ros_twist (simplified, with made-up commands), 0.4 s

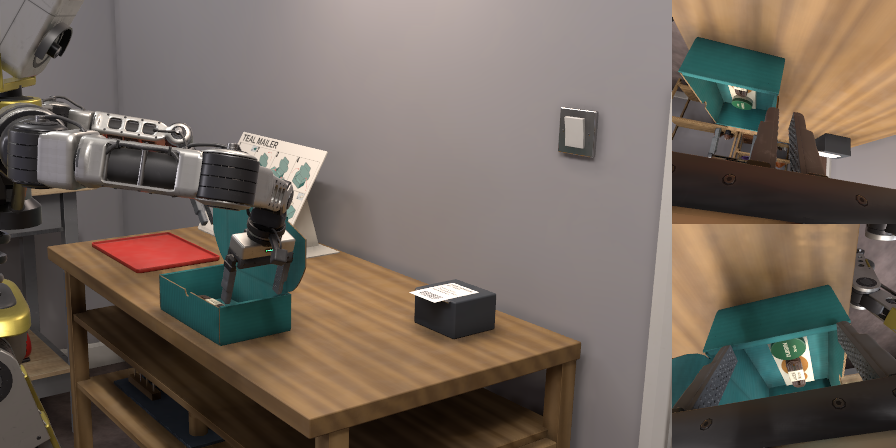R 435 -113 897, -6 33 -94, -99 -16 0, 100. L 472 250 957, 10 -64 -76, 99 16 0, 12. Base. Camera -173 -1682 1423, 43 87 -23, 90 -44 1

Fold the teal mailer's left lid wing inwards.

right_twist: {linear: {x: 0.000, y: 0.000, z: -0.001}, angular: {x: 0.00, y: 0.00, z: 0.00}}
right_gripper: {position: 0.100}
left_twist: {linear: {x: 0.035, y: 0.004, z: -0.001}, angular: {x: -0.04, y: -0.01, z: 0.00}}
left_gripper: {position: 0.012}
cmd_vel: {linear: {x: 0.000, y: 0.000}, angular: {z: 0.000}}
